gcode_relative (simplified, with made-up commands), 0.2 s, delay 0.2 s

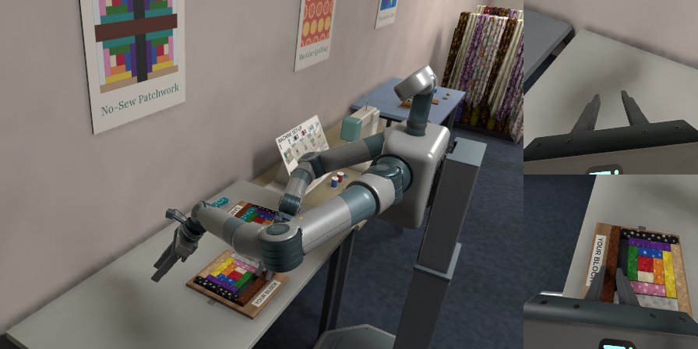R 392 342 46, 3 56 -83, 100 -5 0, 26. L 635 609 132, 48 31 -82, 55 -84 0, 50. Base. Camera -167 1520 1106, 40 -79 -46, -87 -48 7

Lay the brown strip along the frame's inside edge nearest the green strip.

T1 G91 G1 X-0.7 Y-0.8 Z-2.4 A0.9 B-0.2 C0.0 S21.2
